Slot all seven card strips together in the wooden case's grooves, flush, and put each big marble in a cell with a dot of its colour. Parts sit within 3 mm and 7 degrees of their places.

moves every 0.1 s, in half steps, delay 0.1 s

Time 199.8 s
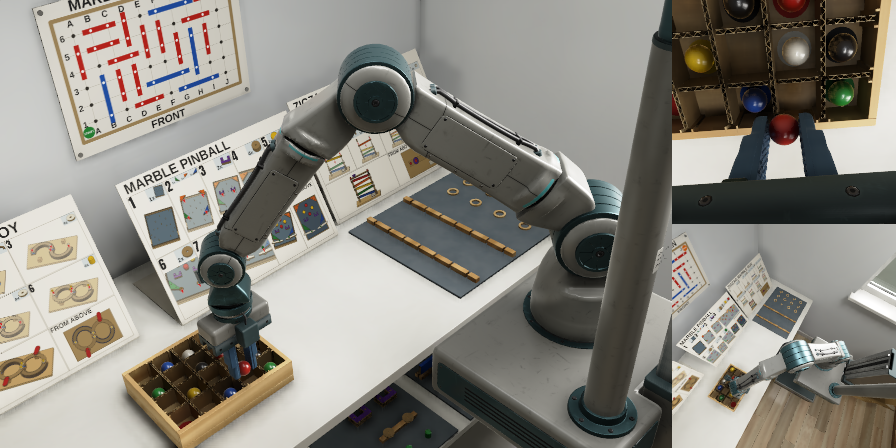C534 R442726472501600500575499566023e503606474

R419504433
R432510445
R451516461
R475512480
hold
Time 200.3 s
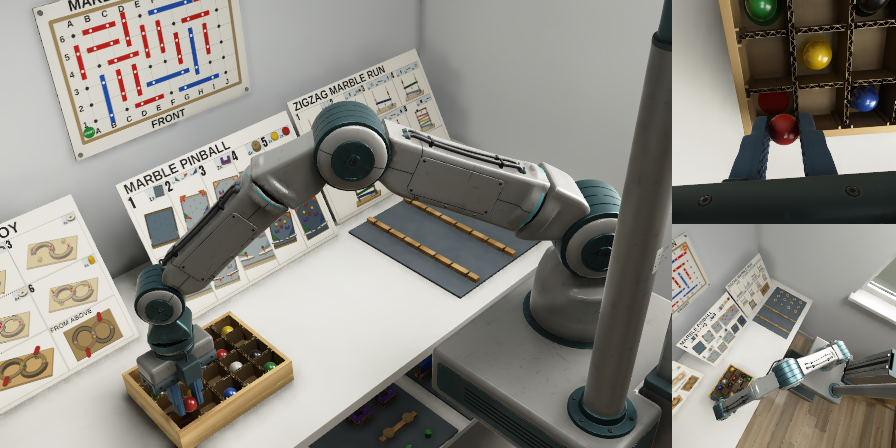C534 R425729458501600500575499566023e496619467

hold
hold
R498510503
R497520505
R498516503
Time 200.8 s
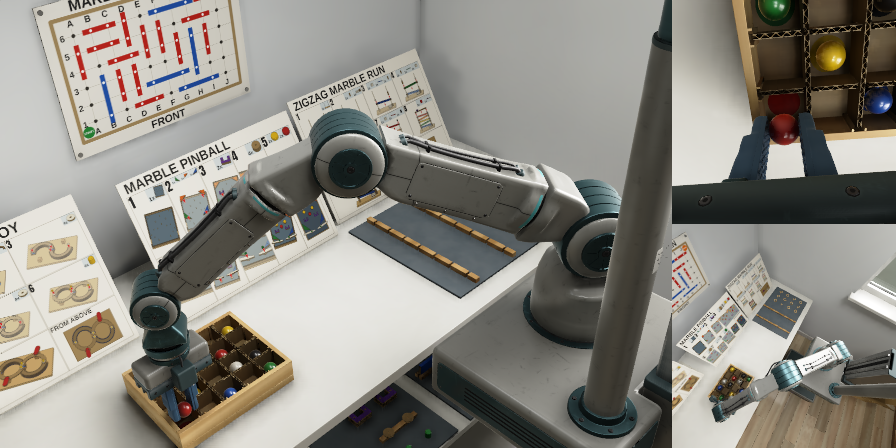C534 R424730458500600500575500566023e495621467

R499504502500500500510
R500500500500500500508
hold
hold
R500496500
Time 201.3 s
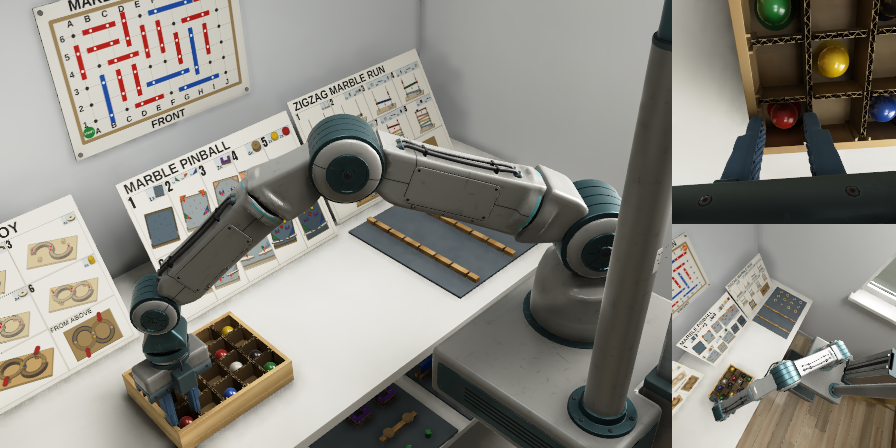C534 R424732458500600500575500566031e495621467

R502474501
R502450504500500500540
R511428513500500500540
R520418528500500500540
R531418542500500500540
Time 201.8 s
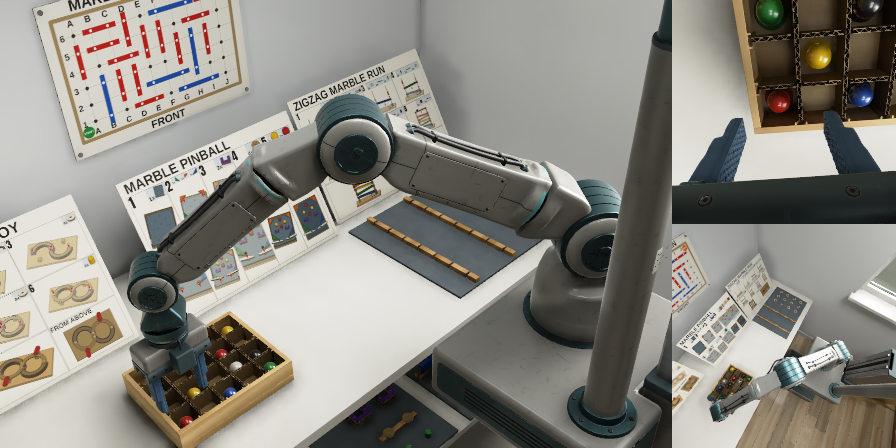C534 R426717461500600500575500566072e500611469

R536426549500500500538
R538430553
R536432552
R531442542
R522458530
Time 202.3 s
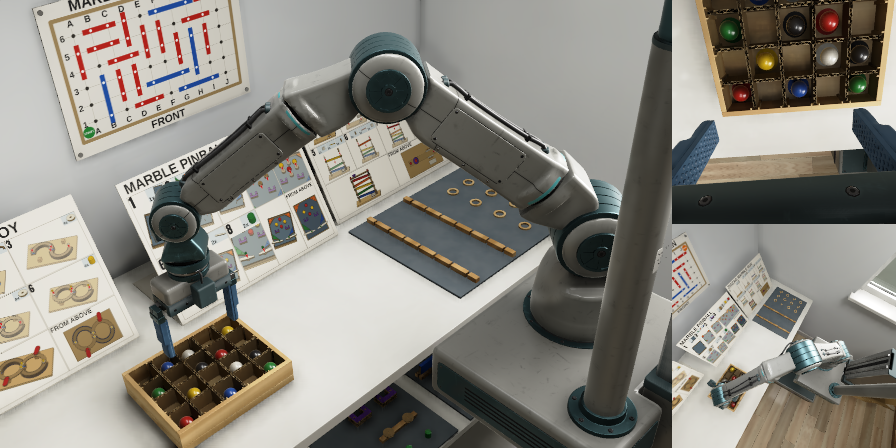C534 R436699475500600500575500566110e511595476

R511480516
hold
hold
hold
R500498500
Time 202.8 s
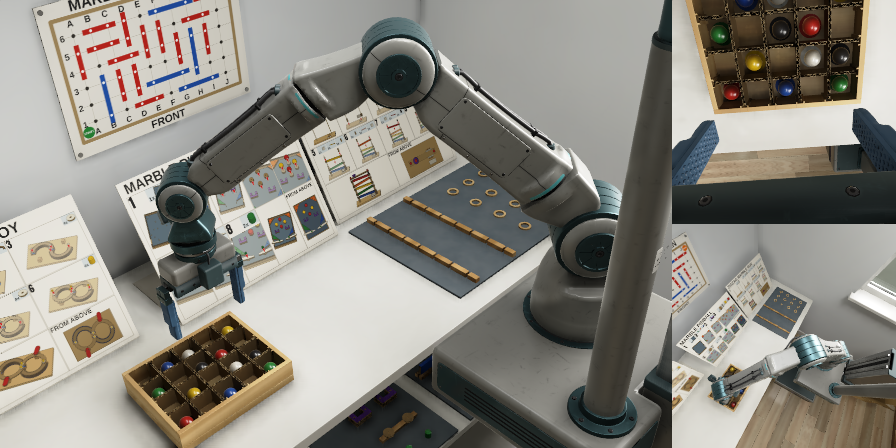C534 R437696476500600500575500566110e513593477

hold
hold
hold
hold
hold
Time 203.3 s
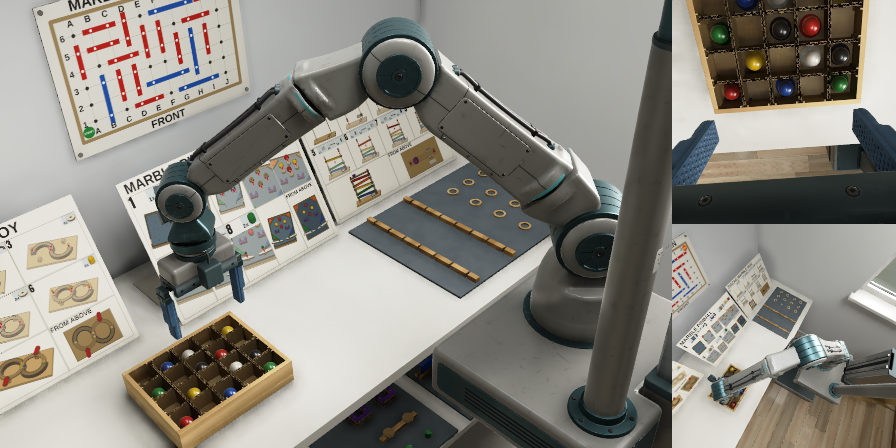C534 R437696476500600500575500566110e513593477

hold
hold
hold
hold
hold
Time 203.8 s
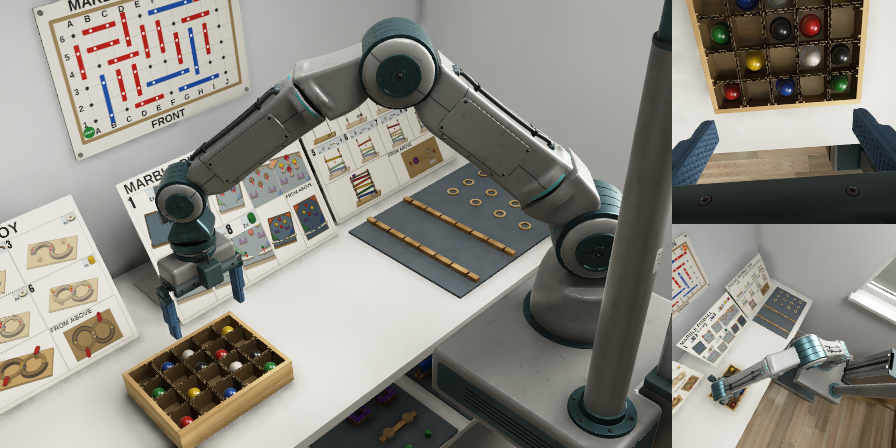C534 R437696476500600500575500566110e513593477

done
